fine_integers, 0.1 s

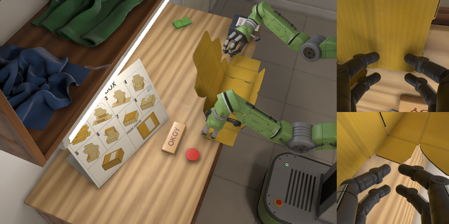R 641 -218 916, 35 79 -49, 31 40 86, 10, tips 19 -10 147, 18 16 146, -18 12 147, -18 -12 147. L 591 218 883, 22 -15 -97, -3 99 -16, 36, tips 18 24 144, 18 -28 146, -18 -27 146, -18 27 147. Base. Camera 472 967 1999, 22 -55 -81, -92 -38 0
64092,-21813,91622,6893,24993,14914,1003,1856,-1004,14654,1842,1598,14638,-1842,1191,14663,-1842,-1191,14681,59067,21787,88348,-748,29175,-2284,3556,1812,2373,14431,1842,-2783,14626,-1842,-2726,14612,-1842,2738,14658,0,0,0

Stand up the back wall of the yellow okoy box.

63755,-22075,90606,2764,24684,13017,193,1856,-505,14655,1842,1198,14638,-1842,691,14663,-1842,-642,14681,58893,22087,86615,-665,29179,-2414,7016,1750,5790,14825,1842,-2830,14618,-1842,-2760,14620,-1842,2806,14638,5,4,1
